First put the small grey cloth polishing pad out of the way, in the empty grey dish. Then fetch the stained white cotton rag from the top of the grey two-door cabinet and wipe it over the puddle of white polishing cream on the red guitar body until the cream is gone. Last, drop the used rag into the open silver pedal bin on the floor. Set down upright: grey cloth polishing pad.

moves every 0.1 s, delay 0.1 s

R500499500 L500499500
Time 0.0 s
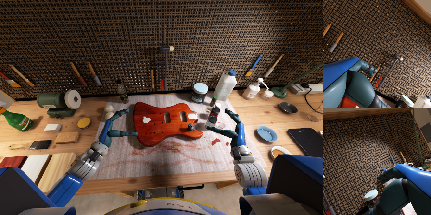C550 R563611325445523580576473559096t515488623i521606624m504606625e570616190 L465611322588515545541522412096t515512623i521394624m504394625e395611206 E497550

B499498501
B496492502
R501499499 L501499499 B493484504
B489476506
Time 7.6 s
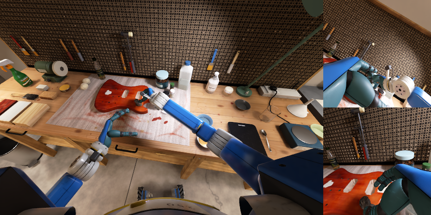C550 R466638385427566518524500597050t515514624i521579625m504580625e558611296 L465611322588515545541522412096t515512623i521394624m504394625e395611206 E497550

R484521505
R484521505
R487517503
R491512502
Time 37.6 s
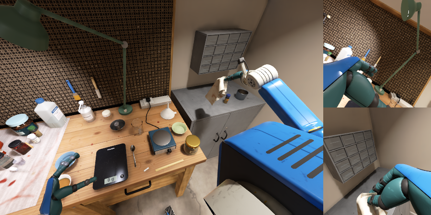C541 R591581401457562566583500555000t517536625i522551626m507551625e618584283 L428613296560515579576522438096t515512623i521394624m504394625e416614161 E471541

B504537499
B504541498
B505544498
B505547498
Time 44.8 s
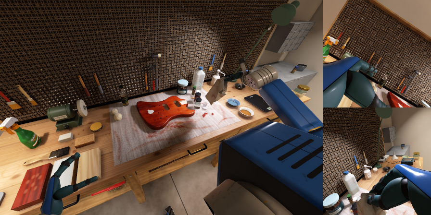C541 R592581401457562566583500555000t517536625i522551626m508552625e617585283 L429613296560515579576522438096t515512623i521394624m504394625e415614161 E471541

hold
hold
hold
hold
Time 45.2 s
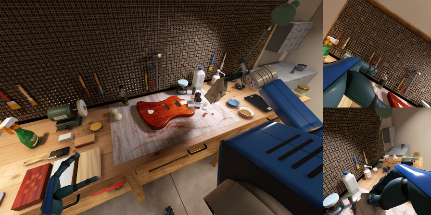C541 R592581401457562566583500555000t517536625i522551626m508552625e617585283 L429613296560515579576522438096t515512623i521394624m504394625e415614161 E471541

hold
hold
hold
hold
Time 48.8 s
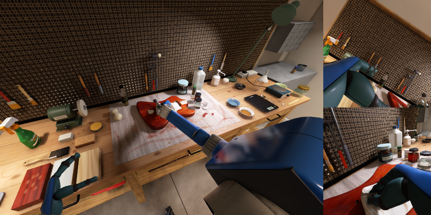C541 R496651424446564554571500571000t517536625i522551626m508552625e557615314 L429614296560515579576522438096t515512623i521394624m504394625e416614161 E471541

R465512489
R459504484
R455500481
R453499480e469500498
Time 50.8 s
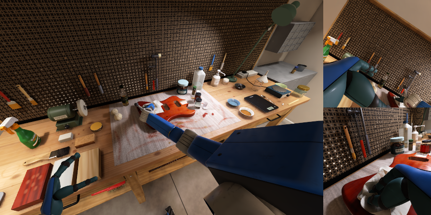C541 R467656422446564554571500571000t517536625i522551626m508552625e530611318 L429614296560515579576522438096t515512623i521394624m504394625e416614161 E471541

R533498500
R548498514
R550499517e533499505
R549499514
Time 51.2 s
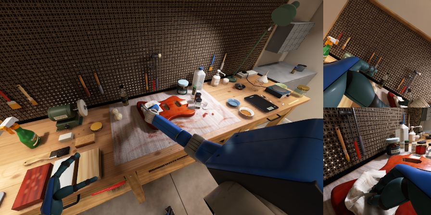C541 R478656422446564554571500571000t517536625i522551626m508552625e538615315 L429614296560515579576522438096t515512623i521394624m504394625e416614161 E471541

R543499506
R517498492
R487498479
R463498474
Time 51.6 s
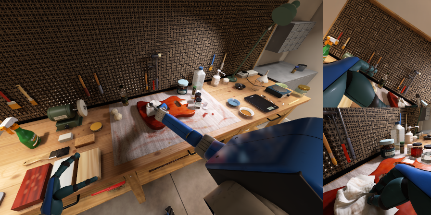C541 R489656423446564554571500571000t517536625i522551626m508552625e549615314 L429613296560515579576522438096t515512623i521394624m504394625e415614161 E471541

R454498476e474504495
R452498479e470501498
R459499479e474501497
R485499483
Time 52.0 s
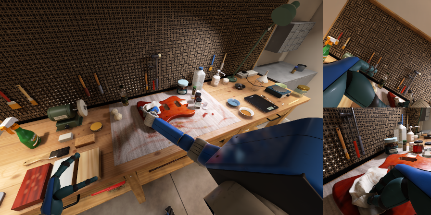C541 R473656414446564554571500571000t517536625i522551626m508552625e541618312 L429614296560515579576522438096t515512623i521394624m504394625e416614161 E471541

R512498488
R521499494
hold
hold
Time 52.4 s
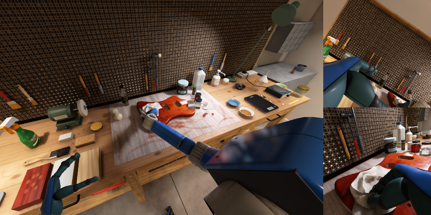C541 R474656410446564554571500571000t517536625i522551626m508552625e542620309 L429614296560515579576522438096t515512623i521394624m504394625e416614161 E471541

hold
hold
hold
hold
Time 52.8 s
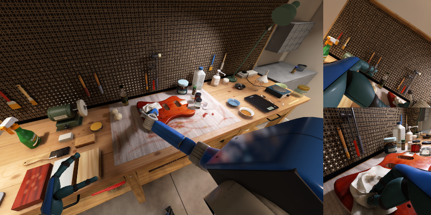C541 R474656410446564554571500571000t517536625i522551626m508552625e543620309 L429614296560515579576522438096t515512623i521394624m504394625e416614161 E471541

R502498499
hold
hold
hold
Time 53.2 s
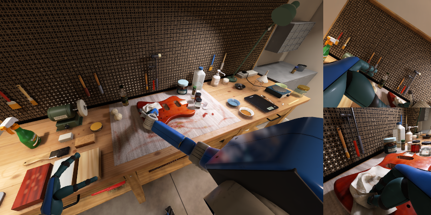C541 R474656410446564554571500571000t517536625i522551626m508552625e543620309 L429614296560515579576522438096t515512623i521394624m504394625e416614161 E471541

R518499506
R536499513
R548499518
R545498517e528494505
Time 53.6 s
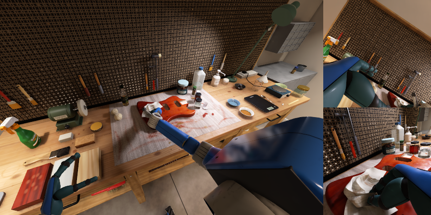C541 R483656414446564554571500571000t517536625i522551626m508552625e547620309 L429614296560515579576522438096t515512623i521394624m504394625e417614161 E471541

R535498514
R523498509
R511499504
hold
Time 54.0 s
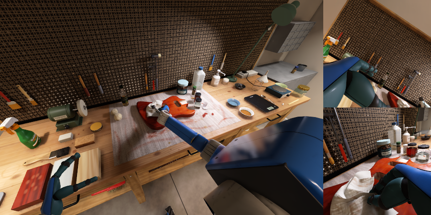C541 R494657418446564554571500571000t517536625i522551626m508552625e555618310 L429614296560515579576522438096t515512623i521394624m504394625e416614161 E471541

R501498499
hold
hold
R499499505
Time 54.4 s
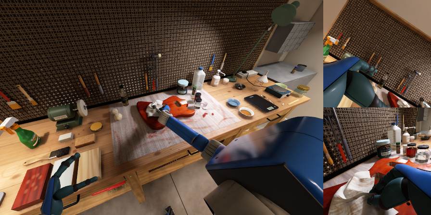C541 R495656419446564554571500571000t517536625i522551626m508552625e556618310 L429614296560515579576522438096t515512623i521394624m504394625e416614161 E471541

R497499513
R493499523
R489499527
R477499517
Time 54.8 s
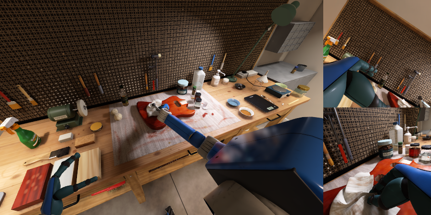C541 R493657425446564554571500571000t517536625i522551626m508552625e552616314 L429614296560515579576522438096t515512623i521394624m504394625e416614161 E471541

R466499502
R458499488e471498502
R456498482e472499499
R455498480e471499497
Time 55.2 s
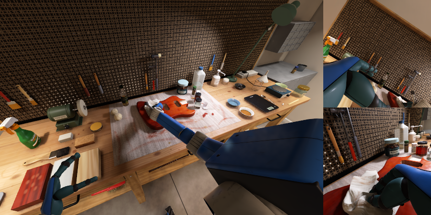C541 R480657426446564554571500571000t517536625i522551626m508552625e541613317 L429614296560515579576522438096t515512623i521394624m504394625e416614161 E471541

R456499482e469498497
R466499493
R482499506
R509498515
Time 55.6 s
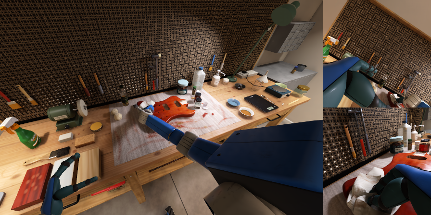C541 R465657421446564554571500571000t517536625i522551626m508551625e530612317 L429614296560515579576522438096t515512623i521394624m504394625e416614161 E471541

R532498518
R548499519
R550498518
R549498515
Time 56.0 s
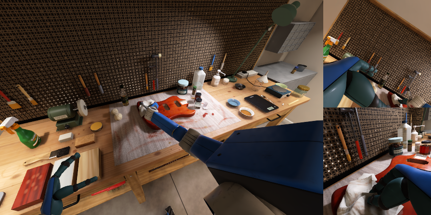C541 R477657428446564554571500571000t517536625i522551626m508551625e533611319 L429614296560515579576522438096t515512623i521394624m504394625e416614161 E471541

R543498510e530500502
R522499494
R496498479
R472499472
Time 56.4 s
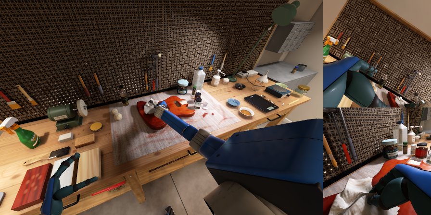C541 R489657429446564554571500571000t517536625i522551626m508552625e544611319 L429614296560515579576522438096t515512623i521394624m504394625e416614161 E471541

R459498476
R453498480
R454498480e471499497
R465499477e481502495
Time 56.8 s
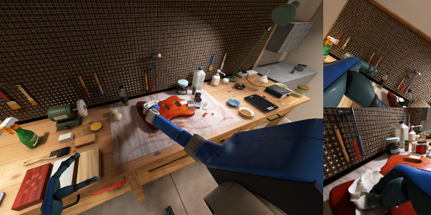C541 R474657421446564554571500571000t517536625i522551626m508551625e538615315 L429614296560515579576522438096t515512623i521394624m504394625e416614161 E471541

R479498477
R507499489
R531499504
R548499516
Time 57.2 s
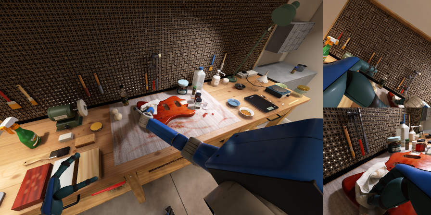C541 R469657415446564554571500571000t517536625i522551626m508551625e535617313 L429614296560515579576522438096t515512623i521394624m504394625e417614161 E471541

R549499519
R549498519e531496506
R548498517e530494506
R549496514e532495504
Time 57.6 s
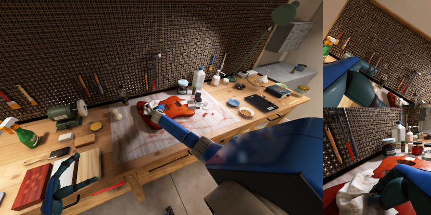C541 R489657423446564554571500571000t517536625i522551626m508551625e549616314 L429614296560515579576522438096t515512623i521394624m504394625e416614161 E471541

R548493511e532495501
R548491508
R544490506
R536493503
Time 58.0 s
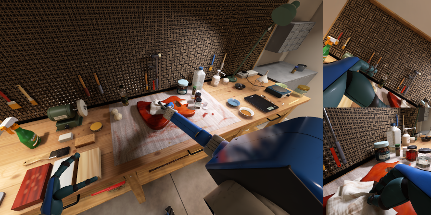C541 R505655426446564554571500571000t517536625i522551626m508551625e559615314 L429613296560515579576522438096t515512623i521394624m504394625e416614161 E471541

R524494502
R511496500
hold
hold
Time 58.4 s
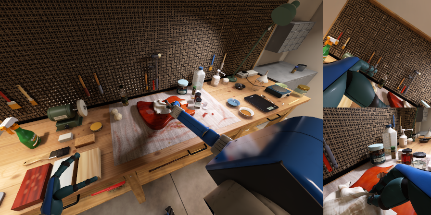C541 R514653427446564554571500571000t517536625i522551626m508551625e566614313 L429613296560515579576522438096t515512623i521394624m504394625e416614161 E471541

hold
hold
R500492499
R500484499
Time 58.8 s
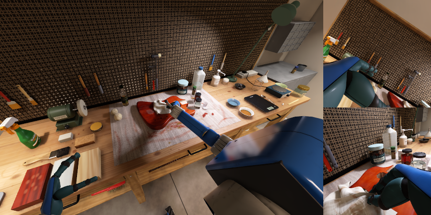C541 R514653427446564554571500571000t517536625i522551626m508551625e566614313 L429614296560515579576522438096t515512623i521394624m504394625e416614161 E471541

R500469499e510491505
R500457498e514488507
R501446494e517486507
R501442488e518487505
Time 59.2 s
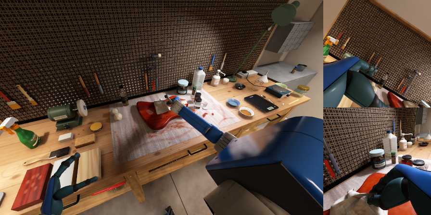C541 R513641427446564554571500571000t517536625i522551626m508551625e569611314 L429614296560515579576522438096t515512623i521394624m504394625e416614161 E471541

R502444478500501500500e520490500
R502448469e520493495
R503454460500502500500e520496491
R503457454500503500500e518498490
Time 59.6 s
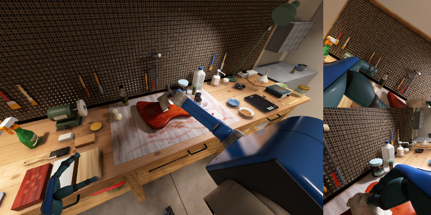C541 R514621418447564555572500570000t517536625i522551626m508551625e577607314 L429614296560515579576522438096t515512623i521394624m504394625e416614161 E471541

R503463450500504500500e516500489
R503465449500504500500e514500490
R503467448500503500500e512500490
R503468449500503500500e510500492
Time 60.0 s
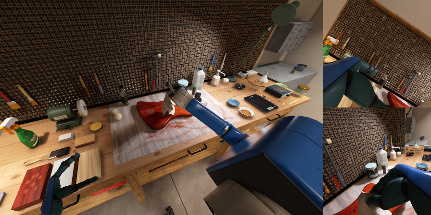C541 R515607400450564557575500566000t517536625i522551626m508552625e583607310 L429614296560515579576522438096t515512623i521394624m504394625e416614161 E471541

R503469451500503500500e507499495
R503472455500503500500e504499498
R502479466e501499500
R502486478
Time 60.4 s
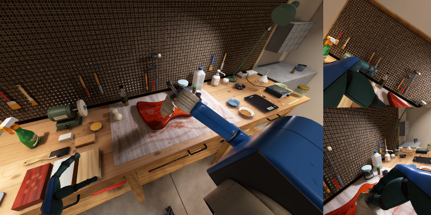C541 R517596382452564559577499563000t517536625i522551626m508552625e587606308 L429614296560515579576522438096t515512623i521394624m504394625e416614161 E471541

R501493490500501500500
hold
hold
hold
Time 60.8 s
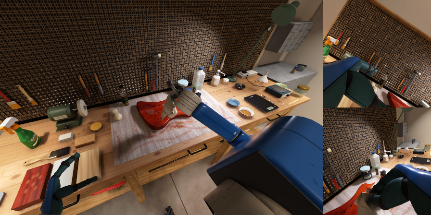C541 R517594378452564560578499563000t517536625i522551626m508552625e587606308 L429613296560515579576522438096t515512623i521394624m504394625e416614161 E471541

hold
hold
hold
hold
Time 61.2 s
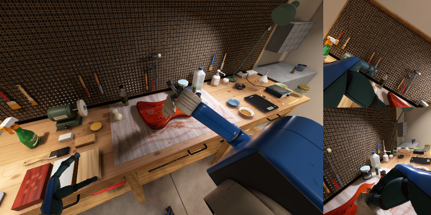C541 R517594378452564560578500563000t517536625i522551626m508552625e587606308 L429614296560515579576522438096t515512623i521394624m504394625e416614161 E471541

hold
hold
hold
hold
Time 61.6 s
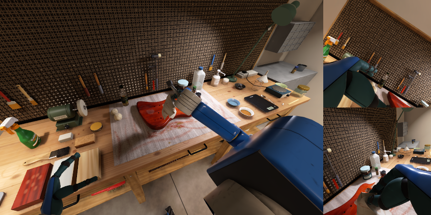C541 R517594378452564560578500563000t517536625i522551626m508552625e587606308 L429614296560515579576522438096t515512623i521394624m504394625e416614161 E471541

E511501
E535503
E569506
E602508
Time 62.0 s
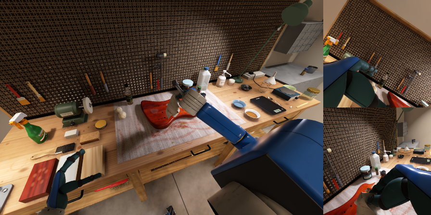C542 R527593377457564563582500557000t517536625i522551626m508552625e592606302 L434613301565515574571522433096t515512623i521394624m504394625e411614167 E475542

E627510
E641511
E639511
E624510
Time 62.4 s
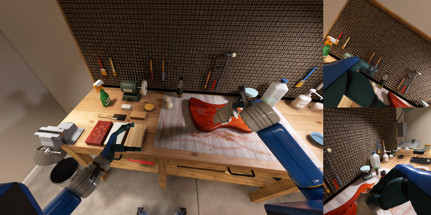C544 R596593344493564576600500509000t517536625i522551626m508552625e615605247 L477613324593515533529522407096t515512623i521394624m504394625e392613219 E505544

E596508
E559505
hold
hold
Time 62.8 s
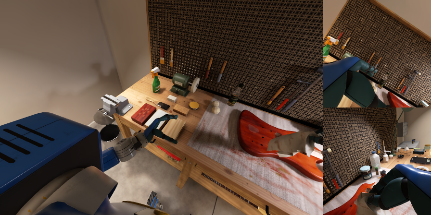C546 R632592298523564573596500470000t517536625i522551626m508552625e613605201 L515612326599515494491522403096t515512623i521394624m504394625e396613261 E527546

hold
hold
hold
hold
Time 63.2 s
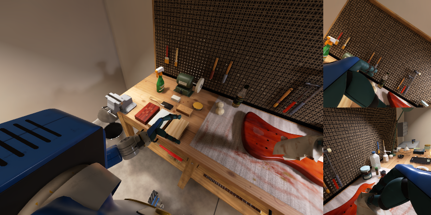C546 R634592296524564573595500468000t517536625i522551626m508552625e612605199 L517612325599515492489522403096t515512623i521394624m504394625e397613263 E529546

hold
hold
hold
hold
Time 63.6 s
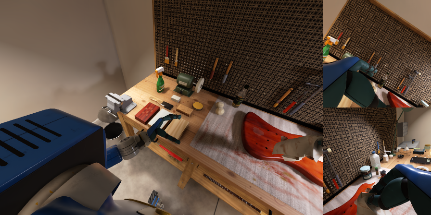C546 R634592296524564573595500468000t517536625i522551626m508552625e612605199 L517612325599515492489522403096t515512623i521394624m504394625e397613263 E529546

hold
hold
hold
hold
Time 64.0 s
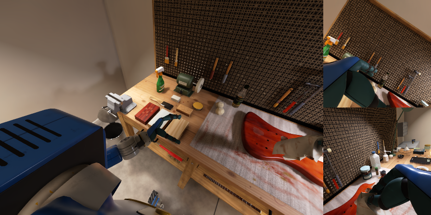C546 R634592296524564573595500468000t517536625i522551626m508552625e612605199 L517612325599515492489522403096t515512623i521394624m504394625e397613263 E529546

hold
hold
hold
hold
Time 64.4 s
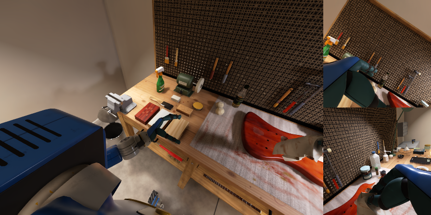C546 R634592296524564573595500468000t517536625i522551626m508552625e612605199 L517612325599515492489522403096t515512623i521394624m504394625e397613263 E529546

R499497499
R499492499
R499484499
R499472499
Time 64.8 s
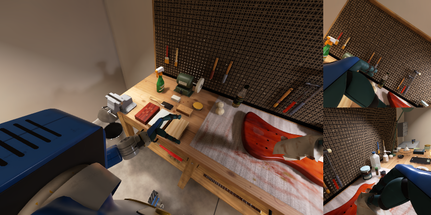C546 R634590296524564573595500468000t517536625i522551626m508552625e613604199 L517612325599515492489522403096t515512623i521394624m504394625e397613263 E529546

R499464499e513486519
R499466499e512485518
R499475499e509488513
R499487499
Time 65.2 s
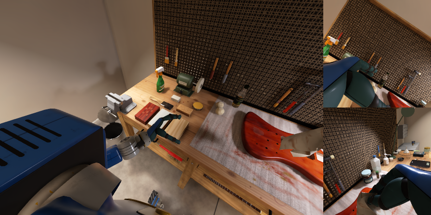C546 R634579296524564573595500468000t517536625i522551626m508552625e617600205 L517612325599515492489522403096t515512623i521394624m504394625e397613263 E529546

R499494499
hold
hold
hold
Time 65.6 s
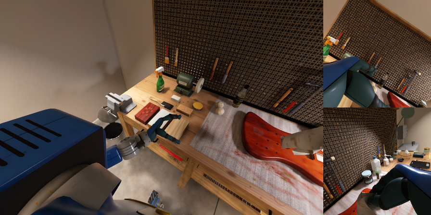C546 R634577296524564573595500468000t517536625i522551626m508552625e618599207 L517612325599515492489522403096t515512623i521394624m504394625e397613263 E529546

hold
B500503501
B501507501
B501512502
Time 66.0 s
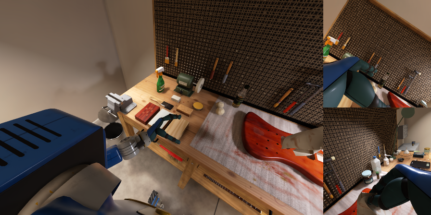C546 R634577296524564573595500468000t517536625i522551626m508552625e617599207 L517612325599515492489522403096t515512623i521394624m504394625e396613264 E529546

B501517503
B501523504
B502528505
B503532506
